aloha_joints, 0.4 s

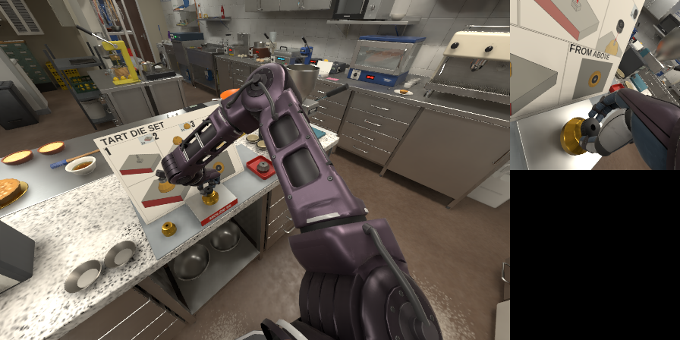R joints 119 29 -142 104 77 -73 134, 523 -219 91, 0 0 -100, 48 -88 0, 30, tips 14 18 105, 20 61 105, 6 61 105, -9 36 47, -19 35 43. Torso joints 682. Base. Head -43 41. Camera 114 -58 532, 56 -51 -65, -68 -74 0
[2.074, 0.502, -2.485, 1.816, 1.341, -1.271, 2.339, 0.37, 0.014, 0.018, 0.105, 0.020, 0.061, 0.105, 0.006, 0.061, 0.105, -0.009, 0.036, 0.047, -0.019, 0.035, 0.043, 0.682, 0.000, 0.000, 0.000, -0.745, 0.711]

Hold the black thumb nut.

[1.973, 0.929, -2.259, 1.988, 0.952, -0.947, 1.439, 0.41, 0.013, 0.016, 0.105, 0.020, 0.063, 0.105, 0.005, 0.062, 0.105, -0.009, 0.036, 0.050, -0.019, 0.035, 0.044, 0.682, 0.000, 0.000, 0.000, -0.744, 0.711]
